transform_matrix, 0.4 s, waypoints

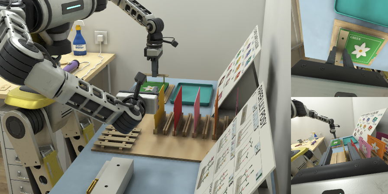R 391 -63 185, -20 98 0, 98 20 0, 49. L 196 449 59, 0 0 -100, 20 -98 0, 21. Base. Camera 853 -1041 585, -40 84 -36, 91 42 -1
right matrix: -0.001 0.980 -0.200 0.391 0.002 0.200 0.980 -0.063 1.000 0.001 -0.002 0.185; gripper: 0.049
left matrix: 0.979 0.204 0.001 0.196 0.204 -0.979 0.003 0.449 0.002 -0.003 -1.000 0.059; gripper: 0.021
base: 0.000 0.000 0.000

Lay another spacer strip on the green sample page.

right matrix: -0.001 0.980 -0.200 0.391 0.002 0.200 0.980 -0.063 1.000 0.001 -0.002 0.184
left matrix: 0.979 0.205 0.000 0.196 0.205 -0.979 0.004 0.450 0.001 -0.004 -1.000 0.049; gripper: 0.000
